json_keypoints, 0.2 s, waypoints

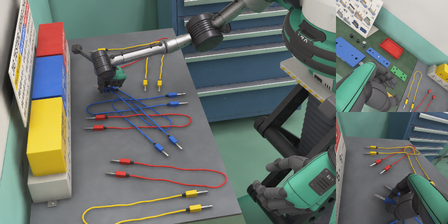R 503 -491 33, 24 -28 -93, -80 -61 -2, 1, tips 15 35 124, 16 59 126, 6 44 65, -10 40 58, -22 41 52. L 422 304 318, 14 -81 -57, -81 -42 40, 25, tips 15 -26 124, 21 -67 126, 4 -67 125, -12 -68 122, -27 -69 109. Base. Camera 804 769 939, -30 -72 -62, -91 41 -3
{"right": {"points": [473.6, -457.2, 144.4, 511.4, -484.9, 33.4, 494.5, -497.7, 32.9], "thumb": [14.6, 35.1, 123.9], "index": [16.5, 58.8, 125.6], "middle": [6.1, 44.0, 64.7], "ring": [-9.8, 40.5, 57.5], "little": [-21.6, 40.9, 52.3]}, "left": {"points": [405.0, 401.5, 385.6, 403.7, 294.5, 326.8, 440.6, 313.6, 308.8], "thumb": [15.3, -26.4, 124.3], "index": [21.0, -66.5, 125.6], "middle": [4.1, -66.9, 125.4], "ring": [-12.4, -67.6, 121.6], "little": [-27.4, -69.4, 109.4]}, "base": [0.0, 0.0, 0.000]}

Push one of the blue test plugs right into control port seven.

{"right": {"points": [465.3, -474.6, 167.4, 507.5, -494.6, 56.4, 494.1, -509.9, 55.9], "thumb": [17.6, 52.0, 117.9], "index": [18.8, 42.8, 119.5], "middle": [6.0, 43.9, 63.8], "ring": [-9.5, 41.0, 57.0], "little": [-21.2, 41.1, 51.7]}, "left": {"points": [404.5, 401.4, 385.9, 403.1, 294.3, 327.1, 440.3, 313.6, 308.9], "middle": [4.1, -67.3, 125.4], "ring": [-12.4, -67.5, 121.7], "little": [-27.3, -69.8, 109.4]}, "base": [0.0, -0.1, 0.000]}
